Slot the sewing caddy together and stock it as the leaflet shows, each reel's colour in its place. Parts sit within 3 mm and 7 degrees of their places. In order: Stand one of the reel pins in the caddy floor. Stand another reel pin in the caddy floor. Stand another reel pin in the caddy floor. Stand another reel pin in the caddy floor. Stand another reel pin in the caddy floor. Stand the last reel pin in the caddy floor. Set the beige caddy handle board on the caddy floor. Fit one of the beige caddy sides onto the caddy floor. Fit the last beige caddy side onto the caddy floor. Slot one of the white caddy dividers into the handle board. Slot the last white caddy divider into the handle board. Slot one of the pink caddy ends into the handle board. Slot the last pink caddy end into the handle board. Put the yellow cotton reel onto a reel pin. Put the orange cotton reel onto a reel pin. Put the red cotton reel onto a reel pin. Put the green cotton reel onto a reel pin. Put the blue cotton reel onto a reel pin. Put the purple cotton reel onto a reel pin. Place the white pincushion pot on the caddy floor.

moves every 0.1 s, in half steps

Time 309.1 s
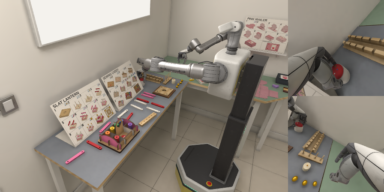C532 R598680703500600500426500567024t514523634i516579635m507547580r489543572e703607698 L500716676500600500564500423033t513485634i516419635m507453572r490456565e529636575

L501456496t501479497m500500497r500499497
L501450496t501479497m500500497r500499497
L501454496t501479497m500499497
L503464497500502500500t501479497r499499498
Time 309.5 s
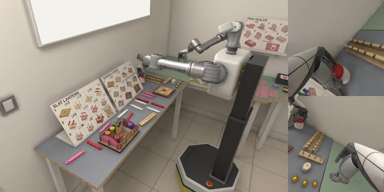C532 R598680703500600500426500567024t514523634i516579635m507547580r489543572e703607698 L500707676500600500563500423033t513485634i517419635m507453569r490455561e527630573

L501476496t501479497m500498499r499498499
Lt501479497
Lt501479497
Lt501479497
L503498497t504479497r500501503
